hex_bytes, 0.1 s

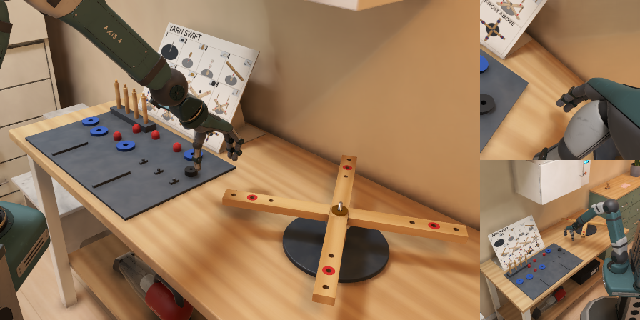R -50 552 973, 0 100 0, 82 0 57, 79, tips 15 1 125, 23 94 126, 6 95 125. Base. Camera 655, 1 49 87, 100 -1 0

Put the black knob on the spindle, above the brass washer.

8008008008008008005C280184B8047FC7BA7F77FF7CD7FC800800800
